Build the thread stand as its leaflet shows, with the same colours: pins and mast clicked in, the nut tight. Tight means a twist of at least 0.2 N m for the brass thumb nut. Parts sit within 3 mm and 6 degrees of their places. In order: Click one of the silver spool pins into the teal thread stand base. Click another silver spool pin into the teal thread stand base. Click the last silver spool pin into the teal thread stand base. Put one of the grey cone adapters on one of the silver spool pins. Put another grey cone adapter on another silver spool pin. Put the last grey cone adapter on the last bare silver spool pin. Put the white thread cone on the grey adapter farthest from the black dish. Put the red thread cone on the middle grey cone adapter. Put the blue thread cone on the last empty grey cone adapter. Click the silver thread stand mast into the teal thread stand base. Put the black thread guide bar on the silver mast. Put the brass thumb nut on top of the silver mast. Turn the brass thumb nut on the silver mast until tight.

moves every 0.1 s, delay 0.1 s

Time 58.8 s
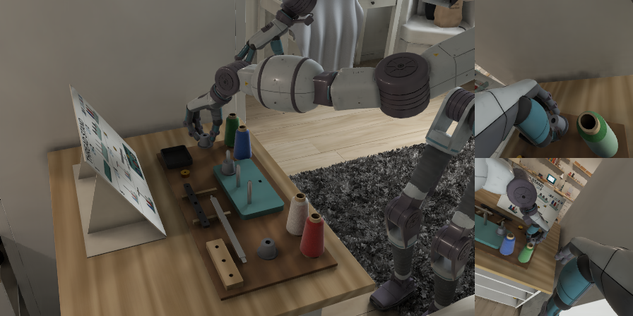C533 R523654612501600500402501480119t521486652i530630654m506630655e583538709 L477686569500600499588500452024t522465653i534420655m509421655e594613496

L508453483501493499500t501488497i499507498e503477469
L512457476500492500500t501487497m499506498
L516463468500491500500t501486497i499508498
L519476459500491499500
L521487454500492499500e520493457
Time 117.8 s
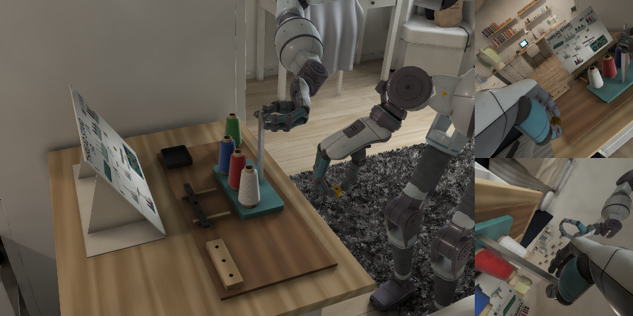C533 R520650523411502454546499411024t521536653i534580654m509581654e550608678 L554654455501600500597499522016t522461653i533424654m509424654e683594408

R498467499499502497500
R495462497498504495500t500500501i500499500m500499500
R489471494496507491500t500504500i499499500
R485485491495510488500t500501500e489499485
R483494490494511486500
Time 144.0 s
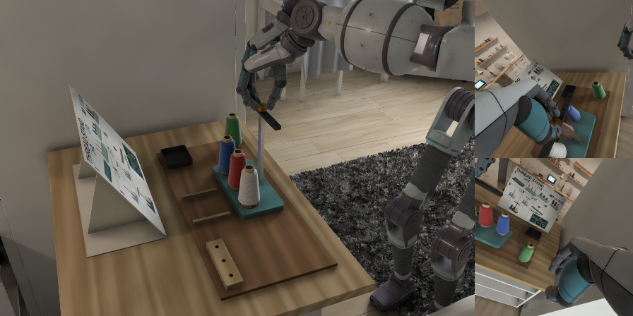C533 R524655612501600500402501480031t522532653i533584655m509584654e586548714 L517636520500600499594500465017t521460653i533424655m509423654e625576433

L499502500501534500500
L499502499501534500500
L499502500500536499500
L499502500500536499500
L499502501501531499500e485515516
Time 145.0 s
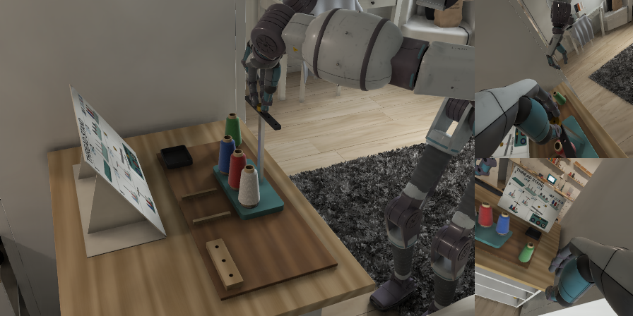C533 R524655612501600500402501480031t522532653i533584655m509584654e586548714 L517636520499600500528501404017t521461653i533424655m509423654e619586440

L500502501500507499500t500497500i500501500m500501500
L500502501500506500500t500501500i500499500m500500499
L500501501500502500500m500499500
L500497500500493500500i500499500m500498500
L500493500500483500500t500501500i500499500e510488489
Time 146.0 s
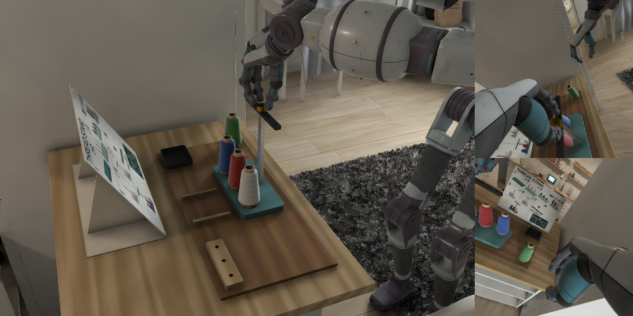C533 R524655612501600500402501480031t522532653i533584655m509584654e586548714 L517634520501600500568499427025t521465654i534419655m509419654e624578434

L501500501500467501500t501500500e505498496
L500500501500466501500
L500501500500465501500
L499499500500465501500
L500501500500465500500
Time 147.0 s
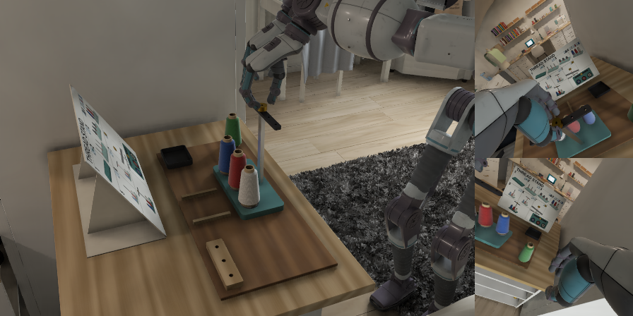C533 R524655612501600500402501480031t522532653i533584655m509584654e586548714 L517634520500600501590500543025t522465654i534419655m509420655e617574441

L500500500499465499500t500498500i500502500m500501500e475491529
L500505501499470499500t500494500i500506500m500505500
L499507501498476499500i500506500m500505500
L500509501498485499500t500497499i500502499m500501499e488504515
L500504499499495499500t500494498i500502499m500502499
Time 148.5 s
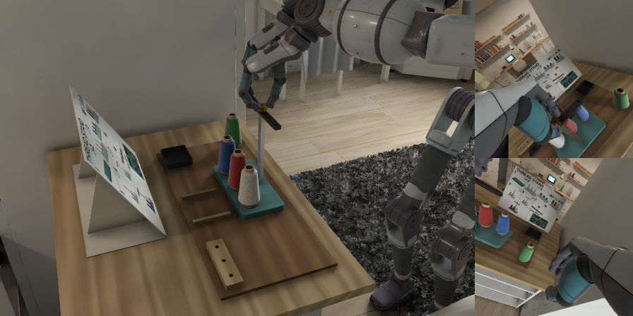C533 R524655612501600500402501480031t522532653i533584655m509584654e586548714 L517636520500600499600500503016t522460653i534424655m509423655e621571437

L500502500501537500500e511497490
L499503500501535500500
L499502500501533500500e503505498
L500502500501533499500
L499502500500533499500
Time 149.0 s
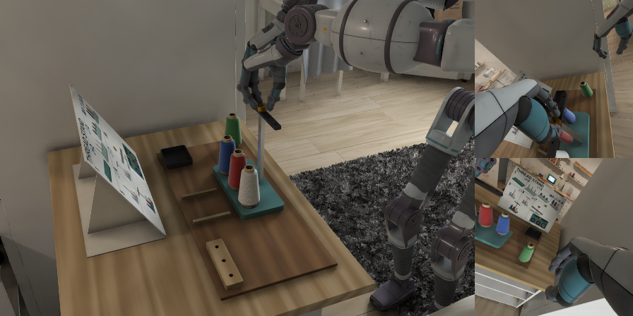C533 R524655612501600500402501480031t522532653i533584655m509584654e586548714 L517636520499600499581500442016t521460653i534424655m509423655e626571433

L499503500500535499500e490534510
L499502500501537500500
L500503501501532499500
L500502501500523499500
L500502501500513499500
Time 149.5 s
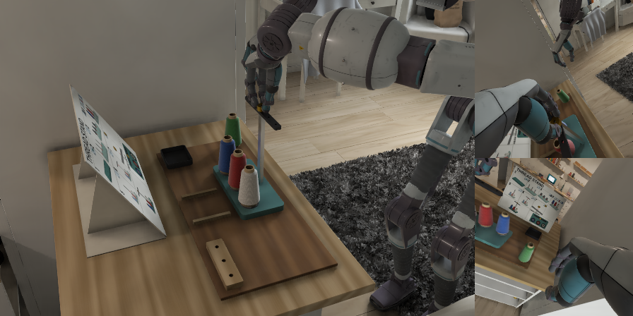C533 R524655612501600500402501480031t522532653i533584655m509584654e586548714 L517636520499600500535501406016t522460654i534424655m509423655e621584438

hold
hold
hold
L500502501499504500500t501493498i500503499m500503499
L500502501499508500500t500498500i500501500m500501500e495499506
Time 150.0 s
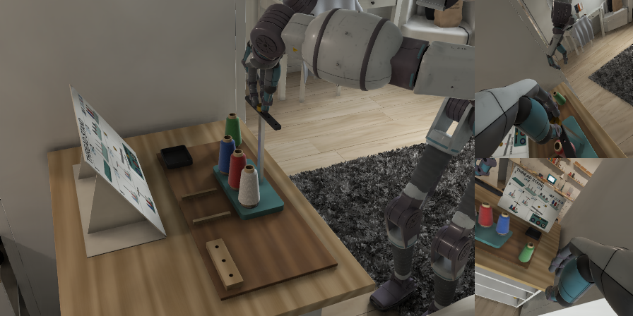C533 R524655612501600500402501480031t522532653i533584655m509584654e586548714 L517636520500600501527501404016t522460653i534424655m509423655e619585440

L500502501500506500500t500501500i500499500m500499500
L500501501500501500500
L501498500500492499500i500499500m500499500
L501493500500484499500t500500499i500498500m500498500
L500493500500475500500t500502500i500496500m500496500e515484484
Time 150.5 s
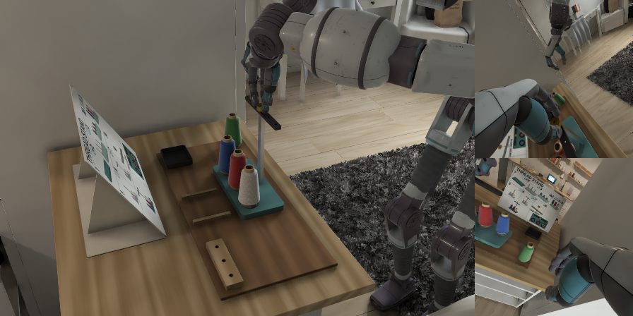C533 R524655612501600500402501480031t522532653i533584655m509584654e586548714 L517635520500600500529500404020t521463654i534423655m509422655e618585441

L501497501500468501500t500503500m500497500e517480482
L501500500501466501500
L501500500501467501500e512477488
L500500500501467501500e508482492
L500500501500467501500e505497496
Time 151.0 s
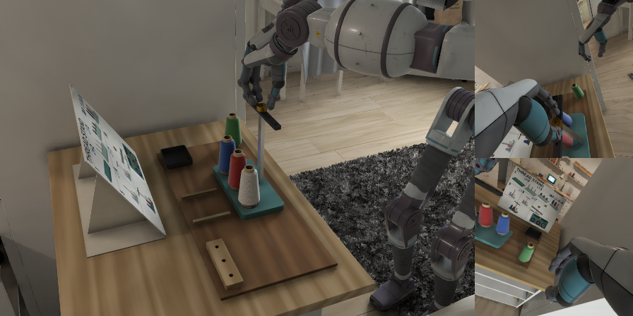C533 R524655612501600500402501480031t522532653i533584655m509584654e586548714 L517634520500600500576500435026t521465654i534419655m509419655e625575433

L500502500500466500500
L500499500500465501500
L500499500500465501500
L500501501499465500500
L499501500499464500500e482496516
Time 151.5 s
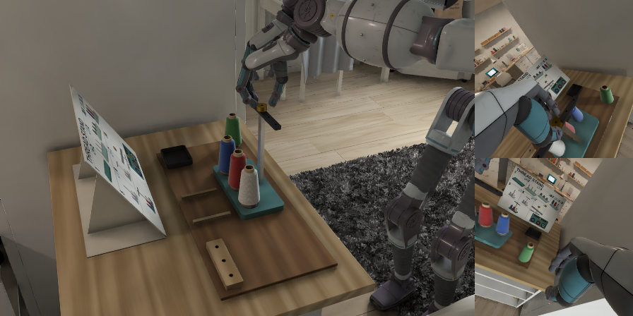C533 R524655612501600500402501480031t522532653i533584655m509584654e586548714 L517634520500600501600500493026t521465654i534419655m509419655e625573434

L499500501499464500500
L499500501499465500500
L500501501499465500500e476498525
L500501500499465499500
L500500500498465499500t500497500i500501500m500501500e474490530
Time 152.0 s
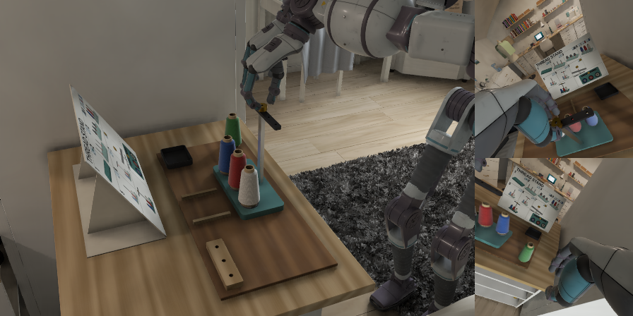C533 R524655612501600500402501480031t522532653i533584655m509584654e586548714 L517634520499600502584500554026t521465654i534419655m509419655e615572443

L500504500498469499500t500494500i500505500m500505500
L499508501498476499500t500494500i500505500e482501523
L500509501499486499500i500505500m500505500e489504515
Lt500497498i500500499m500500499
L500502499499505500500t501492497i499501499m500502498
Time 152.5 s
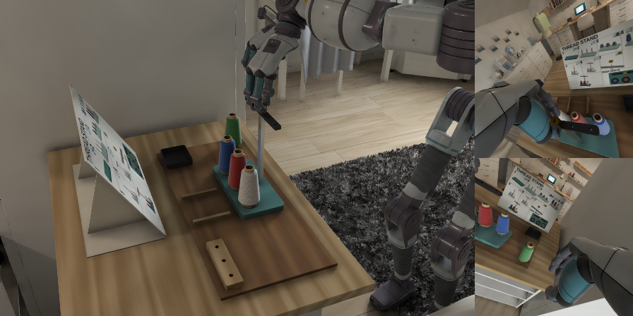C533 R524655612501600500402501480031t522532653i533584655m509584654e586548714 L517636521499600501554500584018t521462654i534424655m509423655e606572454

L500502499499515499500t501491497
L500501499500525500500t501491498i499503499m500503499
L500501499500534500500e522495473
L500500499500538500500
L500500499500539500500t500491498e526498471
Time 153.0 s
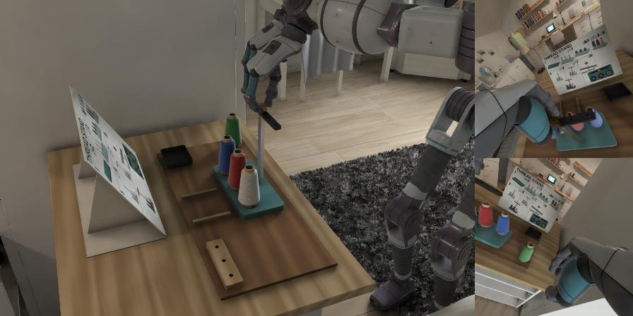C533 R524655612501600500402501480031t522532653i533584655m509584654e586548714 L517636520500600499583500556018t522461653i533423654m509422654e611570447

L500501499501540500500
L500500499501540500500e525502476
L500500499501540500500
L500501499501539500500
L500501500501537500500e512497489
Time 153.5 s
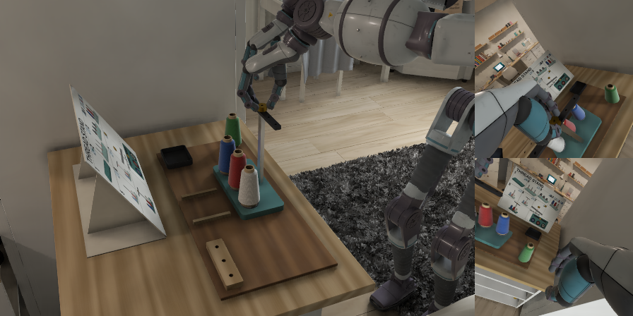C533 R524655612501600500402501480031t522532653i533584655m509584654e586548714 L517636520501600499599499488017t521460653i533423654m509422654e623570436

L499500500501535500500e506495494
L499500500501533500500
L499500500501532500500
L499500500501533500500
L499501500501535500500e491532510
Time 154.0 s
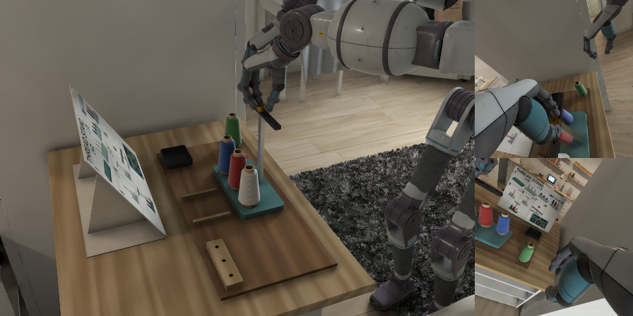C533 R524655612501600500402501480031t522532653i533584655m509584654e586548714 L517636520500600499574499432017t521460653i533423654m509422654e625572433

L499501501501536499500
L499501501500532499500
L500501501500524499500
L500500502500513499500
hold
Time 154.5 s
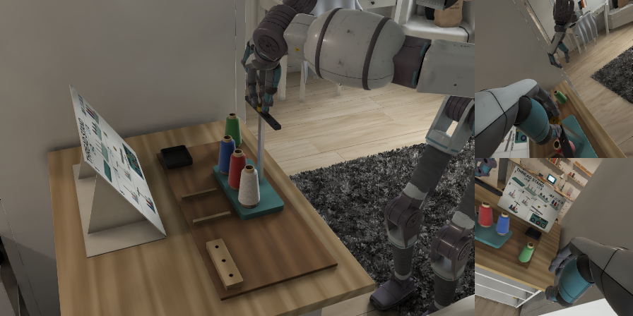C533 R524655612501600500402501480031t522532653i533584655m509584654e586548714 L517636520499600500529500404017t521460653i533423654m509422654e619584439

L500500501500501500500
hold
hold
L500501502500504500500t500494498i500502499m500503499
L500501502500507500500t500498500i500501500m500501500
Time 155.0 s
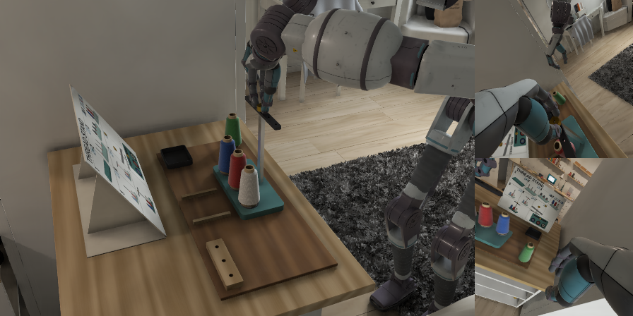C533 R524655612501600500402501480031t522532653i533584655m509584654e586548714 L517636520500600500527500404017t521460653i533423654m509422654e619584440

L500500501500506499500t501500500i500499500m500499500
L500499501500501499500t501500500
L501496501500493500500t500500499i500498500m500498500
L501492500500484500500i500498500e510486488
L501492500500474500500t500500499
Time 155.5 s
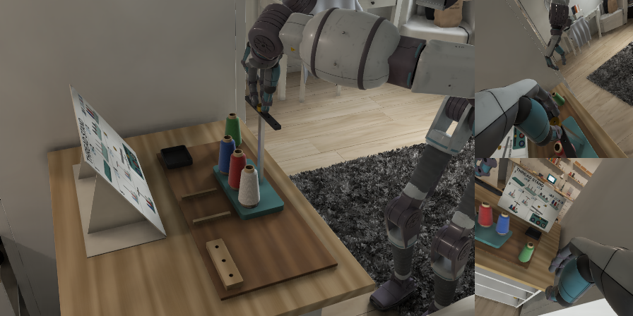C533 R524655612501600500402501480031t522532653i533584655m509584654e586548714 L517636521500600500528500404022t522463653i533422654m509421654e618585441

L501496500500468500500t500501500
L501500500500466501500t500502500m500499500
L500500500501466501500i500499500e512475488
L500500500501467501500e509482492
L500500500500467501500e505497496
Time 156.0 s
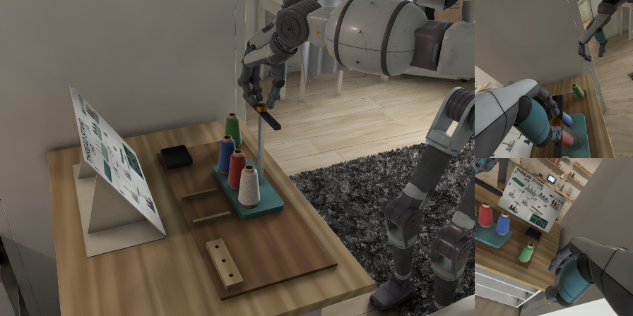C533 R524655612501600500402501480031t522532653i533584655m509584654e586548714 L517634520501600500576500436024t521464653i533420654m509419654e625573433

L500500500500466501500
L500500500500465501500
L500500500500465501500
L500501501500464500500e486496512
L499501501499464500500
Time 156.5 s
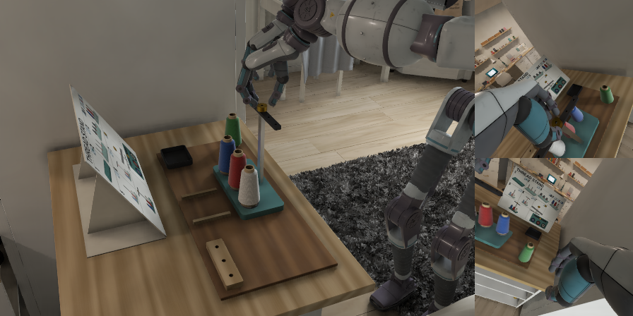C533 R524655612501600500402501480031t522532653i533584655m509584654e586548714 L517634520500600501600500493025t521465653i533420654m509419654e625571434

L499500501499465500500
L499500500499465500500e478497522
L500500499499464500500
L500499500498464500500e475496528
L500501501498465499500i500499500e474491530
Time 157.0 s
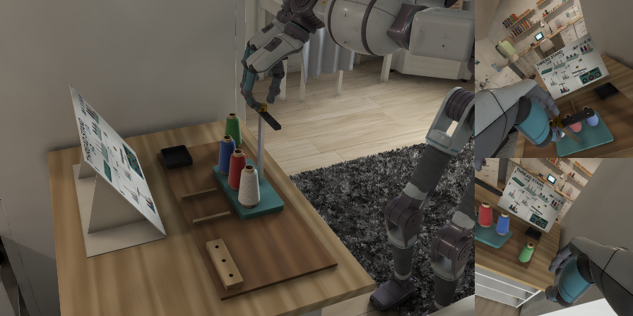C533 R524655612501600500402501480031t522532653i533584655m509584654e586548714 L517634520499600502584500555025t521465653i533420654m509419654e615571443

L499504501499470499500t500497500i500502500m500504500
L499509500499476499500e483503523
L500508500499485499500i500503500m500505500
Lt500501501i500503501m500499500
L501502500499506499500t500502501i500503501
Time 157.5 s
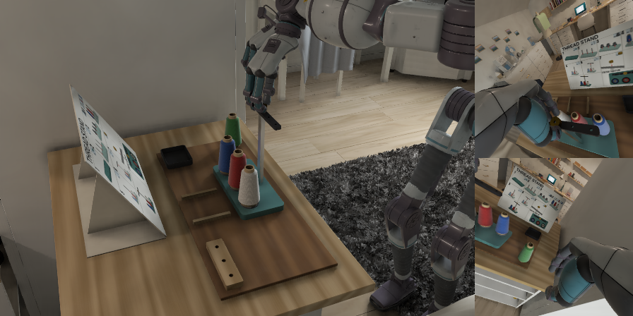C533 R524655612501600500402501480031t522532653i533584655m509584654e586548714 L517636520499600501554500584020t521463653i533422654m509423655e606570454

L500500500499515500500t500501500i500499500m500501500
L500500499499525500500t500496499i500501499m500504499
L501500500500534500500t501492498i499502499m500505499e521494473
L501500499501538500500t501492498
L501499499501539500500t500492498i499504499m500504499e526498471
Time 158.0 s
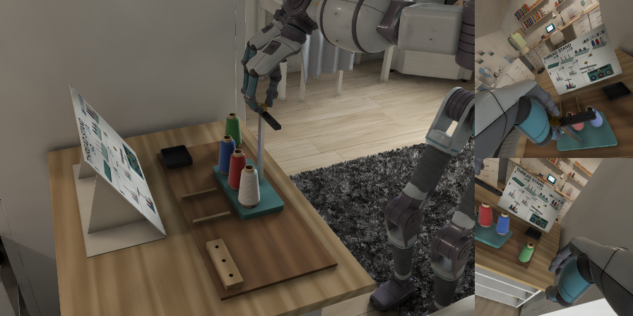C533 R524655612501600500402501480031t522532653i533584655m509584654e586548714 L517637520501600499583500556019t522462653i533422655m509424654e611569448

L500499500501539501500
L500499500501539501500
L500499500501539500500e521502480
L500499500501539500500
L500499500502537500500e512496490
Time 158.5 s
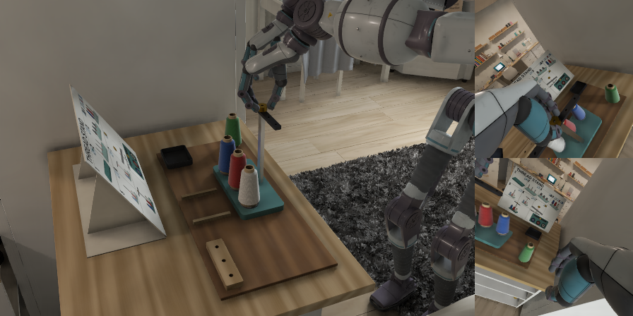C533 R524655612501600500402501480031t522532653i533584655m509584654e586548714 L517637520500600498599499488018t522462653i533422655m509424655e622569436

L500500500502534500500
L500499500501533500500e503505497
L500500500501533500500
L500499501501532500500
L500499500501534499500e491533509
